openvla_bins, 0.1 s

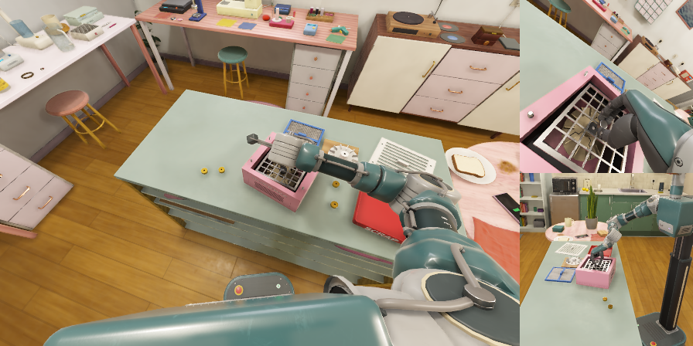R 91 -40 678, -1 52 85, 42 -77 48, 10, tips 15 31 124, 25 56 126, 6 58 125, -10 42 56, -22 41 51. Base. Head -5 58. Camera 667, 0 -53 -85

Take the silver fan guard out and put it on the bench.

128 128 128 128 128 128 0 128 128 128 128 128 128 128 128 128 128 128 128 128 128 128 128 128 128 128 128
